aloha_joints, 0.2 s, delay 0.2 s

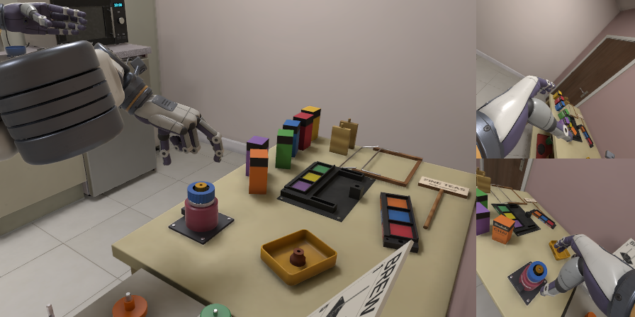R joints 128 62 -124 118 58 -98 117, 530 -396 166, 20 -13 -97, 42 -88 21, 90, tips 15 -6 124, 24 99 125, 7 99 125, -10 40 66, -22 39 59. L joints 57 16 -15 116 42 -75 91, 587 49 386, 28 -94 -17, -96 -27 -6, 96, tips 15 12 123, 21 -106 124, 4 -106 125, -13 -107 122, -28 -104 102. Torso joints 591. Camera 30 -847 471, 75 51 -42, 57 -82 2
[0.989, 0.286, -0.265, 2.023, 0.739, -1.309, 1.596, 1.00, 0.015, 0.012, 0.123, 0.021, -0.106, 0.124, 0.004, -0.106, 0.125, -0.013, -0.107, 0.122, -0.028, -0.104, 0.102, 2.230, 1.080, -2.165, 2.064, 1.012, -1.709, 2.033, 0.94, 0.015, -0.006, 0.124, 0.024, 0.099, 0.125, 0.007, 0.099, 0.125, -0.010, 0.040, 0.066, -0.022, 0.039, 0.059, 0.591]

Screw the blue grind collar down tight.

[0.990, 0.285, -0.266, 2.023, 0.737, -1.310, 1.597, 1.00, 0.015, 0.012, 0.123, 0.021, -0.106, 0.124, 0.004, -0.106, 0.125, -0.013, -0.107, 0.122, -0.028, -0.104, 0.102, 2.312, 1.262, -2.174, 2.282, 0.805, -1.618, 1.832, 0.93, 0.015, -0.005, 0.124, 0.024, 0.100, 0.125, 0.007, 0.099, 0.125, -0.010, 0.040, 0.066, -0.021, 0.039, 0.059, 0.591]
